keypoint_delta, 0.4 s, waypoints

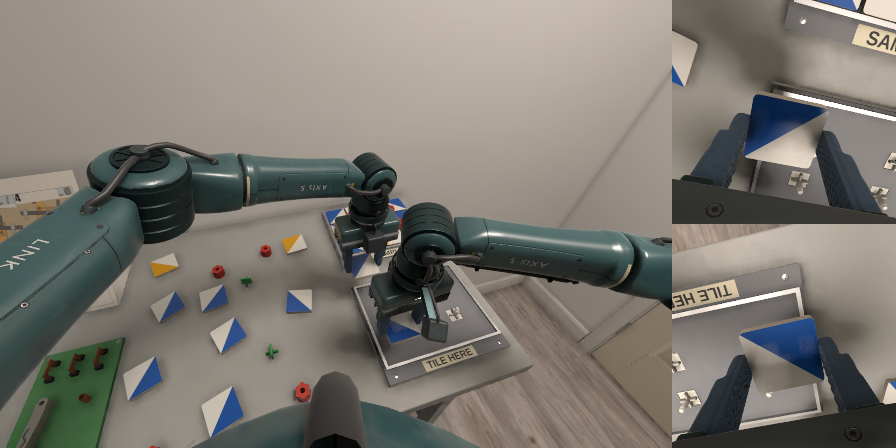R 108 454 251, -1 100 1, -95 -1 -30, 55. L 56 461 387, 0 100 0, 96 0 29, 55. Base. Head 0 42. Camera 574, 0 67 74, 100 0 0

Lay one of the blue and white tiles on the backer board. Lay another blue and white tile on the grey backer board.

R499500500492499497510500503 L499500500492500498510500503 B500495494 E500500
